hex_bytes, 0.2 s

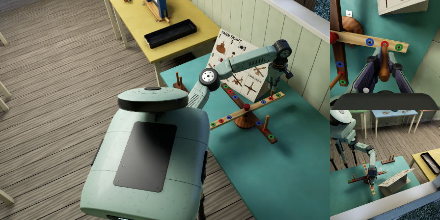R 434 1119 1066, 0 100 0, 83 0 56, 12. Base. Camera 1317, -10 75 65, 99 14 0

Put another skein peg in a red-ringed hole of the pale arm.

7FB801840800800800FFF800800800
